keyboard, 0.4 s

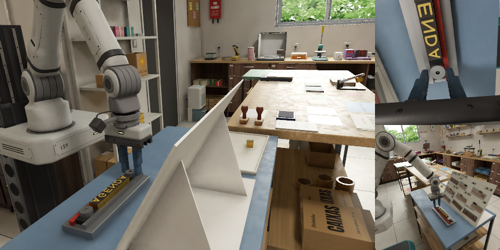R -153 317 614, 0 100 0, -90 0 44, 30. Base. Camera 364, -1 31 95, 100 3 0

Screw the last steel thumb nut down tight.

> a5 f1 q47 x7
